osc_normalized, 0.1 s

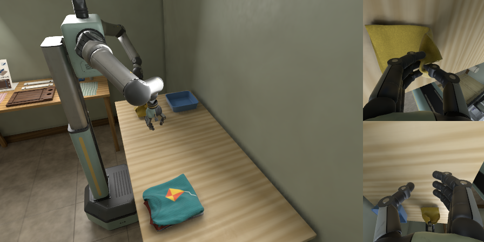R 337 -236 154, 10 14 -98, -99 1 -11, 39, tips 0 -29 145, 23 27 147, 0 27 147, -23 28 147. L 332 166 93, 0 -46 -89, 1 -89 46, 3, tips 0 9 143, 23 -5 144, 0 -12 146, -23 -7 145. Base. Camera 128 -1261 897, 28 77 -57, 94 -34 0

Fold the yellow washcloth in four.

[0.000, 0.000, 0.000, 0.000, 0.000, 0.000, 0.38, 0.000, 0.000, 0.000, 0.000, 0.000, 0.000, 0.000, 0.000, 0.000, 0.000, 0.000, 0.000, -0.001, 0.039, -0.038, -0.081, 0.001, 0.006, 1.00, 0.000, 0.000, 0.000, 0.000, 0.000, 0.000, 0.000, 0.000, 0.000, 0.000, 0.000, 0.000, 0.000, 0.000, 0.000]
